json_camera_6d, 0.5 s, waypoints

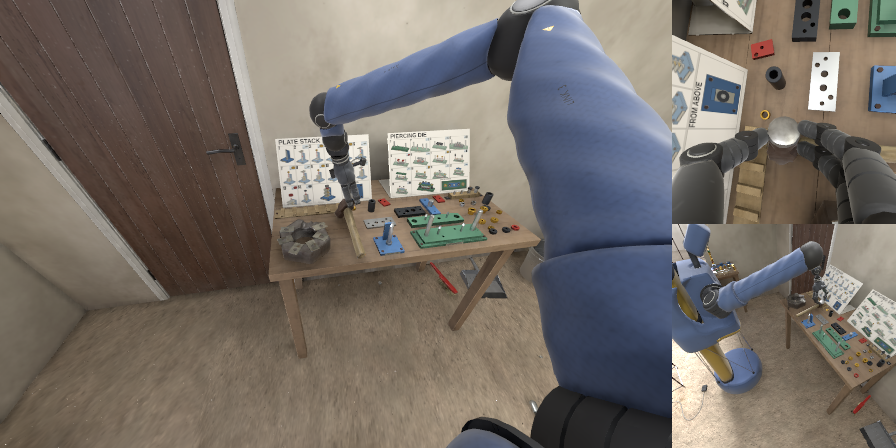R 60 -110 898, 24 59 77, 21 74 -64, 36, tips 0 -31 176, 15 27 177, -15 29 178. Base. Head -14 38. Camera 1381, 0 -78 -62
{"arm": {"position": [0.060, -0.110, 0.898], "rotation": [0.948, -0.315, -0.053, 0.211, 0.741, -0.637], "gripper": 0.036, "thumb": [0.000, -0.031, 0.176], "index": [0.015, 0.027, 0.177], "middle": [-0.015, 0.029, 0.178]}, "base": [0.000, 0.000, 0.000], "head": [-0.243, 0.663]}

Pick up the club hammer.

{"arm": {"position": [0.047, -0.108, 0.896], "rotation": [0.877, -0.433, -0.206, 0.217, 0.741, -0.635], "gripper": 0.021, "thumb": [0.000, -0.006, 0.166], "index": [0.015, 0.006, 0.170], "middle": [-0.015, 0.008, 0.171]}, "base": [0.000, 0.000, 0.000], "head": [-0.243, 0.664]}
